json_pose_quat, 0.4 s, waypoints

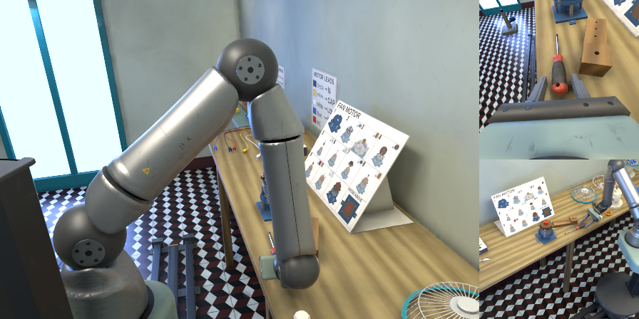R 315 -275 25, 77 28 -58, 34 -94 -1, 48. Base. Camera -439 -409 610, 89 25 -38, 25 -97 -7
{"arm": {"position": [0.315, -0.275, 0.025], "rotation": [0.082, -0.875, -0.152, -0.453], "gripper": 0.048}, "base": [0.000, 0.000, 0.000]}

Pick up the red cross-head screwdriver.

{"arm": {"position": [0.319, -0.274, 0.019], "rotation": [0.081, -0.875, -0.152, -0.453]}}
